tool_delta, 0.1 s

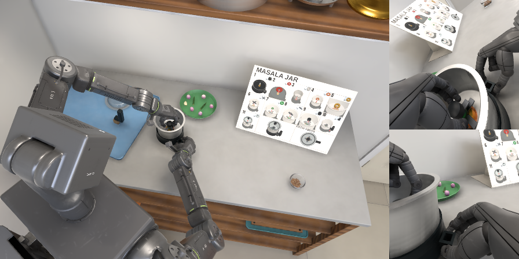R -11 1058 626, -42 71 56, 80 0 60, 16, tips 13 24 104, 21 52 106, 5 52 106, -8 36 47, -18 35 43. L -63 1001 681, -2 100 -2, -94 -2 -33, 26, tips 13 -20 104, 21 -58 105, 6 -59 105, -8 -35 47, -18 -35 43. Base. Camera 1082, 4 83 55, 100 -5 0

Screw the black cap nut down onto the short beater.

R500500499500500500485t502518495i498490496m500493497r500500500l500500500 L497498498502500429501t500500500i500500500m500500500r500500501l500500501 B500500500
